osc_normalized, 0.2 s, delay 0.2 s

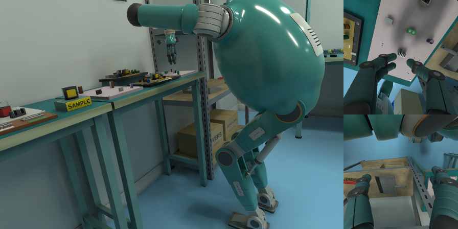R 220 -283 1036, 1 -1 -100, 0 100 -1, 126, tips 0 -75 146, 12 74 147, -12 74 147. L 470 -7 882, 0 -1 -100, 40 -92 1, 21, tips 0 21 145, 12 -17 147, -12 -18 147. Base. Camera -321 1001 949, 62 -73 -29, -78 -61 -12

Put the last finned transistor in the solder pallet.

[0.000, 0.000, 0.000, 0.000, 0.000, 0.000, -1.00, 0.000, 0.000, 0.000, 0.000, 0.000, 0.000, 0.000, 0.000, 0.000, 0.018, 0.015, -0.019, 0.000, 0.001, 0.506, 0.85, 0.000, -0.024, -0.012, 0.000, 0.034, -0.013, 0.000, 0.036, -0.013, 0.000, 0.000, 0.000]
